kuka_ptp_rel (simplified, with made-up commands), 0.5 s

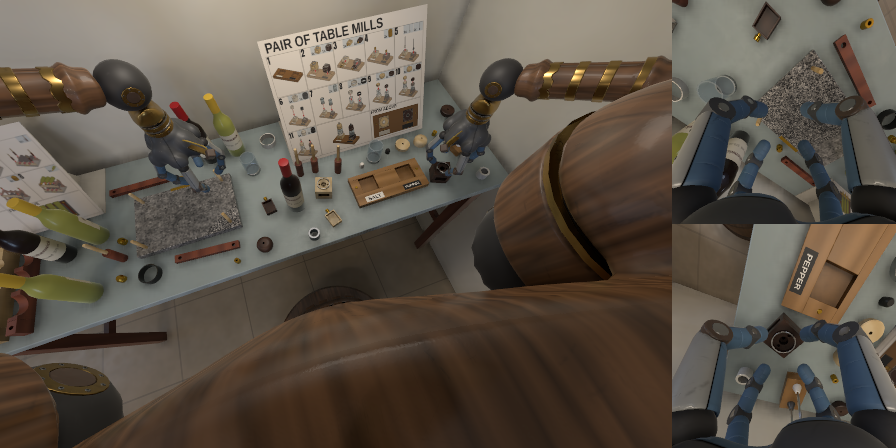R joints 93 97 -115 123 81 -65 55, 441 -535 953, 0 0 -100, 92 -40 0, 69, tips 0 -45 179, 44 0 179, 0 44 179, -44 0 179. L joints 47 103 -110 117 93 -66 70, 599 204 1019, 0 0 -100, -100 -5 0, 70, tips 0 45 179, 45 0 179, 0 -45 179, -45 0 179. Torso joints 401. Base. Camera 90 -21 1621, 36 -13 -92, -34 -94 0

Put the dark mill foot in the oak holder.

R: PTP_REL {A1 -0.46, A2 -2.68, A3 -2.65, A4 -1.71, A5 -2.86, A6 1.37, A7 -0.60}
L: PTP_REL {A1 0.06, A2 0.16, A3 0.20, A4 0.04, A5 0.23, A6 -0.11, A7 -0.07}
L: GRIP(69.9)
SET_torso({t1 -2.3})
